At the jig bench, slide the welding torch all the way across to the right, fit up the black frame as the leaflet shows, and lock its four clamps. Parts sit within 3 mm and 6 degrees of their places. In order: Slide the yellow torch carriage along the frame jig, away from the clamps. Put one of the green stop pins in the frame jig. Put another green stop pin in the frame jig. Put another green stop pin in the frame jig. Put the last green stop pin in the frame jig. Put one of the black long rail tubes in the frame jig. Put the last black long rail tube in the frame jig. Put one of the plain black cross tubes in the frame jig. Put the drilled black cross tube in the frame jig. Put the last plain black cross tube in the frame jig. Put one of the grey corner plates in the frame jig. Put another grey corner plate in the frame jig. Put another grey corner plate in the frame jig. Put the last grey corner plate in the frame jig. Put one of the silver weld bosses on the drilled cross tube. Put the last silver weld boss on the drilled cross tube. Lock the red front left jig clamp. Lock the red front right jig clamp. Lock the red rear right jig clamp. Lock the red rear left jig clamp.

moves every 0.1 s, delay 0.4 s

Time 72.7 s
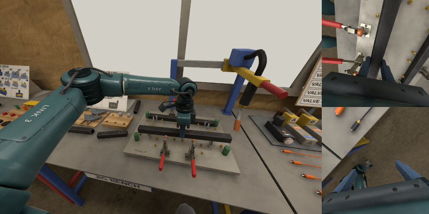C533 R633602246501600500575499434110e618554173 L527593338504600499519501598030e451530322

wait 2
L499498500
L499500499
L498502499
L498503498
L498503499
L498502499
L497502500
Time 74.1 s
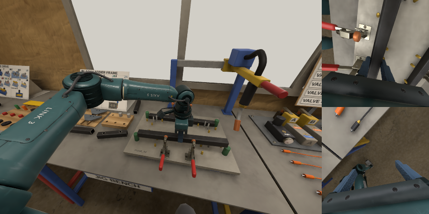C533 R633602246501600500576499434110e618554173 L526598338504600499519500598030e450532322

L500503499501500502500
L499502499501500502500
L500502499
L500503500500500501500
L501503500
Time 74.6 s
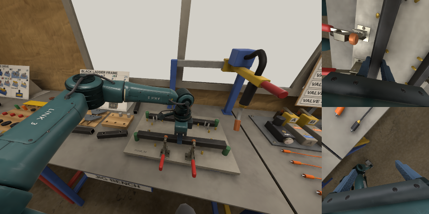C533 R633602246501600500576499434110e618554173 L525601338502600499518500598030e451533323

L500503500
L501502499500500501500
L500502499
L501503499
L500503500
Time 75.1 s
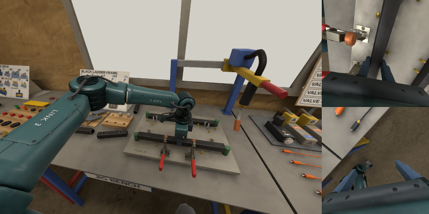C533 R633602246501600500576499434110e618554173 L525604338500600500518500598030e453535323

L500503500
L500502500
L500503499
L500503499
L500502499
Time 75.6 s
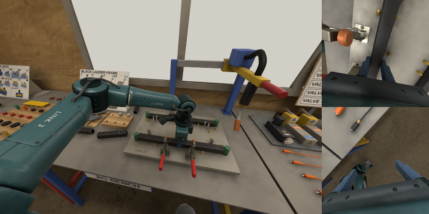C533 R633602246501600500576499434110e618554173 L525607338499600500518500598030e454536323

L500502500
hold
L500497500500500500500
hold
hold
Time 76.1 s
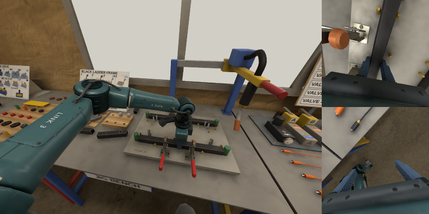C533 R633602246501600500575499434110e618554173 L525609338500600500519500598030e454537323

hold
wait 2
L500497500500500500511
L500499500
hold
L499500500
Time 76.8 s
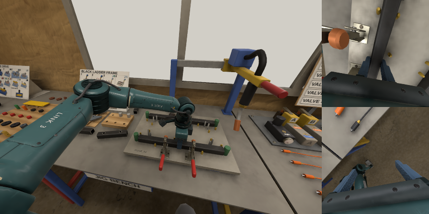C533 R633602246501600500575499434110e618554173 L525609338500600500519500598030e454537323

L499485501
L497471502500498500500
L487472508500491499500
L477483514500485498500
L471493519499482497500
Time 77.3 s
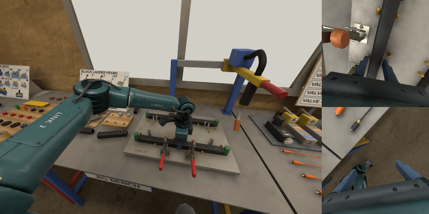C533 R633602246501600500576499434110e618554173 L525609338500600500519500598041e454537323

L470498519499481497500
L470501519500480497500
L470501520501480498503
L470501520501481498500
L470501520501481497500
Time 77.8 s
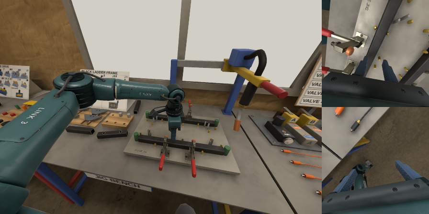C533 R633602246501600500576499434110e618554173 L517598343502600500501500600041e445532323

L470501520501481497500
L470501520501481498500
L470501520501481498500e479498493
L470501520501480498500
L469501520502480498500
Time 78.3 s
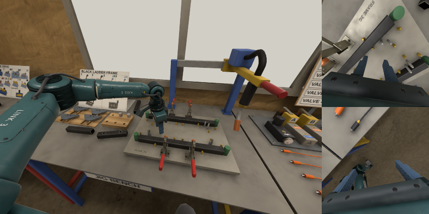C533 R633602246501600500576500434110e618554173 L502599353507600503466500594044e430533321

L470501520502481498500
L470501520502481498500
L469501521502481498500
L469502520503481499500
L469501520503481499500
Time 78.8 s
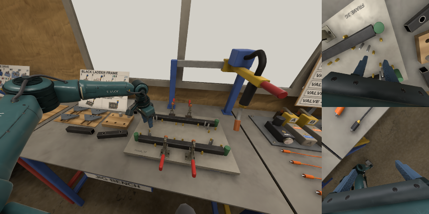C533 R633602246501600500576499434110e618554173 L484600365510599509433500574044e419533317

L469501521503480499500
L468501521502480499500
L468501520502481499500
L468501520503481499503e494498496
L469501520504481500500
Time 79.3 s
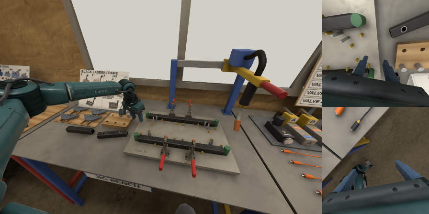C533 R633602246501600500575499434110e618554173 L468600375509598517412500547044e411535314

L470500520503481500500
L473500518502484500500
L479501513502488500500
L489501507502493501500
hold
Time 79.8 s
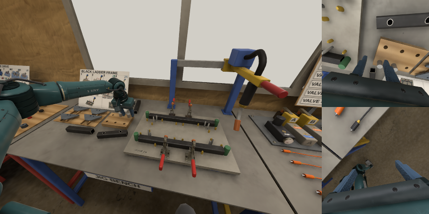C533 R633602246501600500575499434110e618554173 L452600386503597524401500514047e408535312

L500500500500500500500
hold
hold
B501500500
B509499500
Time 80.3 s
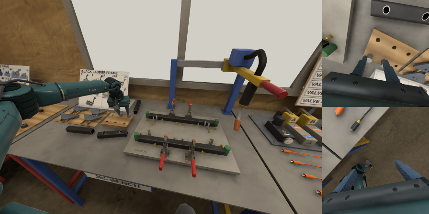C533 R633602246501600500576499434110e618554173 L444601390499597526400500498047e408535312

B523498500
L501501502 B539497499
B551497499
B556496499
B555496500
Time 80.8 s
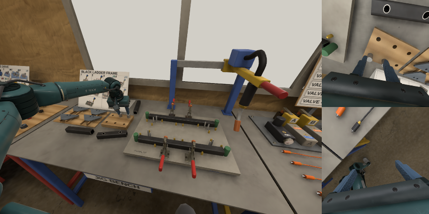C532 R634602247501600500575500434110e618554173 L444600391500597526400500499047e407535311

B547497499
B534498499
B517499500
hold
hold
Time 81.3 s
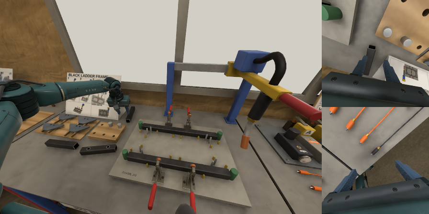C533 R633602246501600500576499434110e617554170 L444601390500597526400500499047e407535309

hold
hold
hold
hold
L502505510
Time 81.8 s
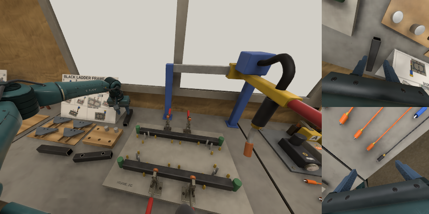C533 R633602246501600500575499434110e618554174 L444600391500597526400500499047e408535312

L503510521
L504513525
L503510521
L502506512
hold
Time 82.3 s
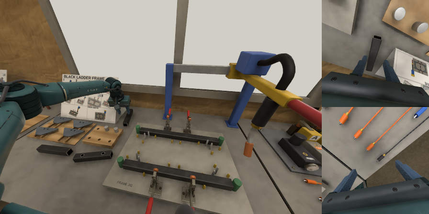C533 R633602246501600500576499434110e618554173 L445602393500597526400500499047e409536313

hold
hold
hold
hold
hold
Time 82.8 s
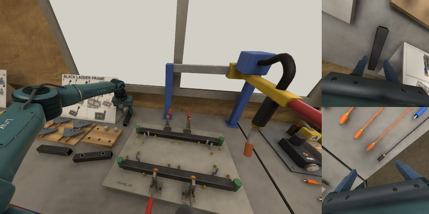C533 R633602246501600500576499434110e618554173 L446605400500597525400500499047e418540317

L499499500
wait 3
L501509499
L501517498500501500500
L501521498
L500518499
L500516500
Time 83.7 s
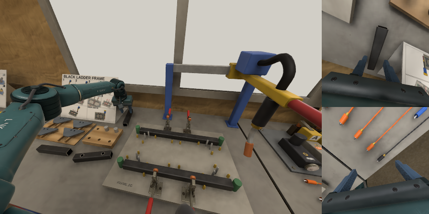C533 R633602246501600500575499434110e618554173 L446605400500597526400500499047e418540317

L500514500500500500472
L501510500
hold
L500501500
hold
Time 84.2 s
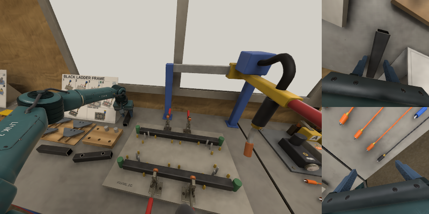C533 R633602246501600500576499434110e618554173 L446613400500597526400500499047e418544318

hold
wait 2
L499484500
L499467500
L501449501
L502444500
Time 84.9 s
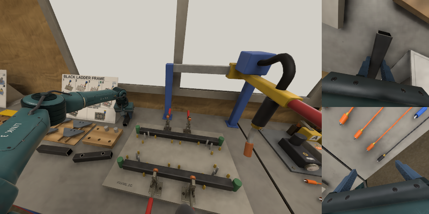C533 R633602246501600500576499434110e618554173 L446616400500597526400500500030e419545318

L504441499
L508445495
L520456486500501500500e499475495
L533468478500502500500
L543483472500502500500
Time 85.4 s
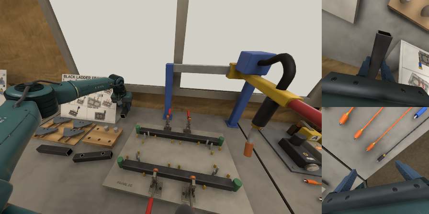C533 R633602246501600500575499434110e618554173 L446600400500597526400500499030e417538317

L546492469500502500500
L547498468500502500500
L546497468500503500500
L546497468
L547497468500502500500
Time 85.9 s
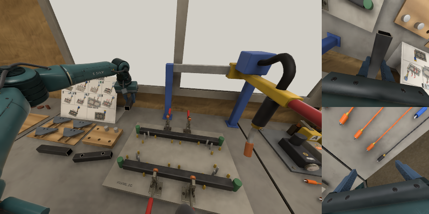C533 R633602246501600500575499434110e618554173 L461580390501597526400500502030e416527315

L547497468500502500500e520490504
L546497468500503500500e523489504
L546497468e524491504
L546497468499502499500e528492505
L545497469499502500500
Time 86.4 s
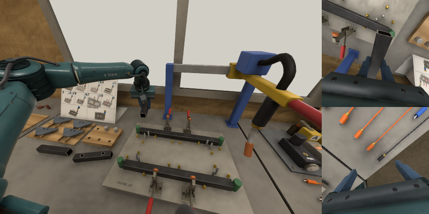C533 R633602246501600500576499434110e618554173 L485579373501597526400500506030e422523316

L546497468500503500500
L546497469
L546497469500502499500
L546497469500503499500
L546498468
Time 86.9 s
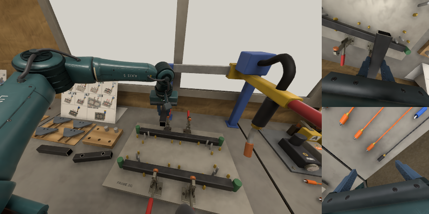C533 R633602246501600500576499434110e618554173 L509578357502597525400500509030e435518318

L546498468500502500500
L546497468500502500500
L546497469500503500500
L546497469
L545502469500502500500
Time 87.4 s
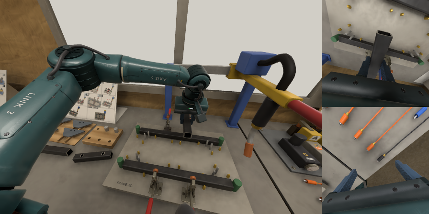C533 R633602246501600500575499434110e618554173 L533578341504597526401500513030e455517318

L543510470500502500500
L532526477e533512487
L519539487501501499500
L508541495
L502533498
